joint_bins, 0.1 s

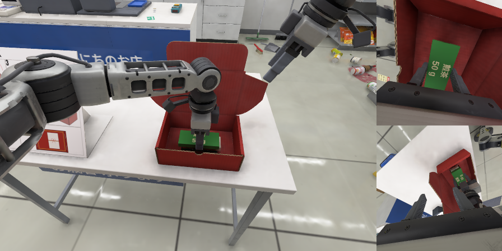R joints 105 39 -94 79 111 -79 -30, 543 -150 1050, 13 35 -93, -94 34 0, 66. L joints 81 11 -93 75 83 -83 -25, 483 11 848, 0 0 -100, 100 1 0, 54. Torso joints 387. Base. Head 6 45. Camera 121 8 1262, 70 7 -71, 10 -99 0

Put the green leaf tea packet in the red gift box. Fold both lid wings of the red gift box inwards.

128 128 128 128 128 128 128 154 128 128 128 128 128 128 128 176 128 128 128 128 128 128
